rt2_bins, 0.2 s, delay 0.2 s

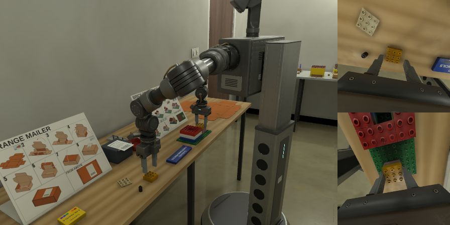R 303 89 52, 1 0 -100, 97 24 1, 46. L 136 638 58, 0 0 -100, 20 -98 0, 56. Base. Camera -629 1229 633, 69 -64 -32, -69 -73 -3

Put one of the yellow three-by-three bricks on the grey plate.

0 128 128 128 128 128 128 170 127 128 114 129 128 127 126 128 128 128
